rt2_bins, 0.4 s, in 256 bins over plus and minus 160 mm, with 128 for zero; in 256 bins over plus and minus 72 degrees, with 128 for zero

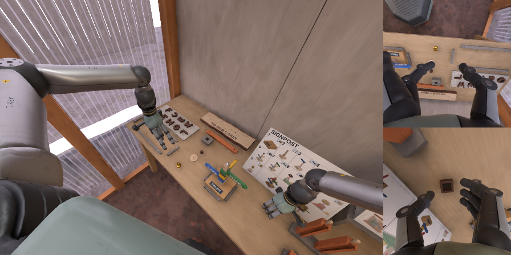R 459 -267 57, -2 3 -100, -63 77 4, 52, tips 0 -35 145, 23 34 146, 0 34 146, -23 34 147. L 502 369 282, -2 -3 -100, 40 91 -4, 48, tips 0 34 145, 23 -102 129, 0 -32 147, -23 -102 129. Base. Camera 130 31 834, 64 26 -73, 37 -93 0

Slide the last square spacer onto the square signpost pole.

0 129 129 102 128 128 128 164 128 133 127 128 125 128 128 125 127 128 125 127 128 128 128 128 128 128 157 128 128 128 128 128 128 128 128 128 128 128 128 128 128 128
